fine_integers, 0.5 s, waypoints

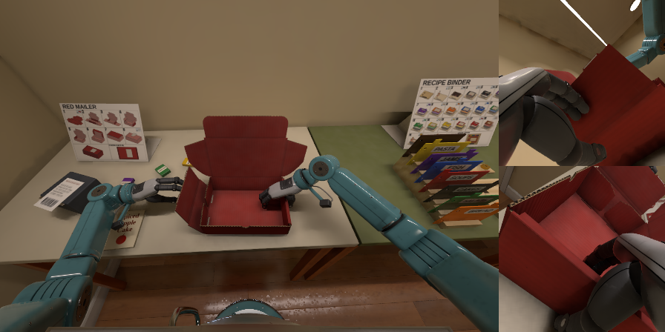R 446 -96 16, 0 3 -100, 5 100 3, 60, tips 15 10 124, 21 87 125, 4 83 124. L 446 217 86, 14 -83 -54, -9 53 -84, 45, tips 15 -16 125, 21 -76 125, 4 -77 125. Base. Head 0 48. Camera 138 0 565, 67 0 -74, 0 -100 0
44642,-9593,1570,785,31378,411,5994,1505,1003,12420,2101,8716,12509,440,8278,12441,44619,21729,8583,-2205,26768,-14623,4524,1459,-1628,12463,2097,-7640,12496,427,-7665,12505,0,0,0,-9,8371

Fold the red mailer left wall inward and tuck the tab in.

44512,-9803,625,808,31407,-25,5797,1477,1064,12427,2101,8588,12532,444,8160,12476,44004,15595,9142,-275,28492,-12977,4558,1465,-1618,12462,2090,-7775,12589,460,-7653,12505,1,-1,0,-26,8385
